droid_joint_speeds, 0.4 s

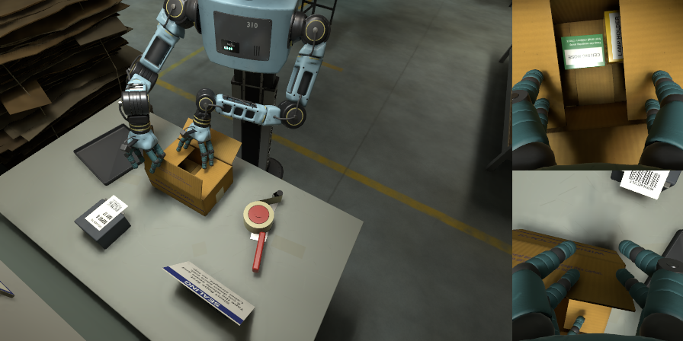R joints 35 29 -31 100 35 -103 125, 534 -212 190, 24 -1 -97, -4 -100 0, 44, tips 19 -30 131, 19 30 131, -19 30 131, -19 -30 131. L joints 32 1 -66 98 13 -92 137, 406 -103 128, 37 -16 -92, -39 -92 1, 112, tips 19 66 131, 19 -66 131, -19 -67 131, -19 67 131. Torso joints 758. Base. Camera 1009 253 914, -60 -12 -79, -25 97 4

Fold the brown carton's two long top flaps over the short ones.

[-0.29, 0.07, -0.01, 0.31, -0.10, 0.06, 0.15, 0.60, 0.000, 0.000, 0.000, 0.000, 0.000, 0.000, 0.000, 0.000, 0.000, 0.000, -0.002, -0.001, 0.00, 0.00, 0.00, 0.00, 0.00, 0.00, 0.00, 0.00, 0.000, 0.000, 0.000, 0.000, 0.000, 0.000, 0.000, 0.003, -0.001, 0.000, 0.000, 0.000, 0.000, 0.000, 0.000, 0.000]
